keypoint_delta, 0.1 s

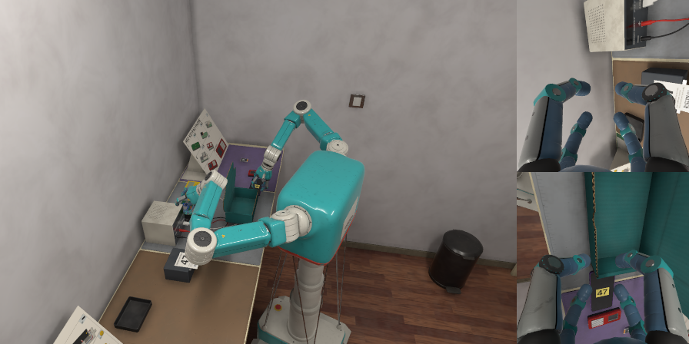R 25 1184 1515, -30 95 4, -56 -21 81, 44, tips 0 -28 123, 28 0 123, 0 29 123, -29 0 123. L -286 997 1146, -66 72 21, 70 48 53, 43, tips 0 29 123, 28 0 123, 0 -28 123, -28 0 123. Base. Camera 1319, 1 59 81, 100 -2 0

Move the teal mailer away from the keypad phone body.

R506477536494500499490495506t500500500i501500500m500500500r500500500 L500500500t500500500i500500499m500501500r499500500 B500500500
